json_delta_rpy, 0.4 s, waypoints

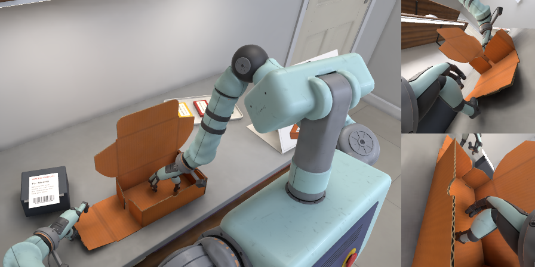R 461 -28 815, 10 -6 -99, 63 78 1, 50, tips 13 7 104, 18 70 106, 3 70 105. L 487 235 832, 28 -55 -78, -35 70 -62, 31, tips 11 -9 91, 13 -70 92, 5 -36 62. Base. Camera -118 450 1669, 54 -56 -63, -66 -75 10

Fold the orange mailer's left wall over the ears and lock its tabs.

{"right": {"position": {"x": -0.8, "y": -0.8, "z": -9.6}, "rotation": {"roll": -1.1, "pitch": 0.9, "yaw": 0.4}, "grip": 0.64, "thumb": {"thumb_x": 1.0, "thumb_y": 2.5, "thumb_z": 0.0}, "index": {"index_x": 2.9, "index_y": 7.1, "index_z": 0.3}, "middle": {"middle_x": 0.0, "middle_y": 0.5, "middle_z": -0.1}}, "left": {"position": {"x": 1.1, "y": -7.8, "z": 8.1}, "rotation": {"roll": -2.6, "pitch": -1.2, "yaw": 0.1}, "grip": 0.37, "thumb": {"thumb_x": 4.3, "thumb_y": -1.8, "thumb_z": -0.7}, "index": {"index_x": -0.1, "index_y": -0.1, "index_z": 0.0}, "middle": {"middle_x": 0.1, "middle_y": 0.0, "middle_z": -0.2}}, "base": {"forward": 0.0, "left": -0.1, "turn_left": 0.0}}
